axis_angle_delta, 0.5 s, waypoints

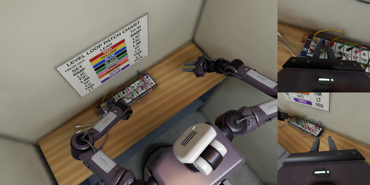R 469 -376 241, 69 49 -53, 58 -82 0, 29. L 589 107 102, 70 15 -70, 20 -98 0, 21. Base. Camera 109 148 1319, 34 -17 -93, -57 -82 -5

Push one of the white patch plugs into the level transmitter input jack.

right position: -0.1 -0.1 0.0; rotation: -0.36 0.80 -0.48 0.6
left position: -7.9 5.0 5.6; rotation: 0.74 0.43 -0.52 33.8; gripper: 2.9
base: -0.1 0.0 -0.1
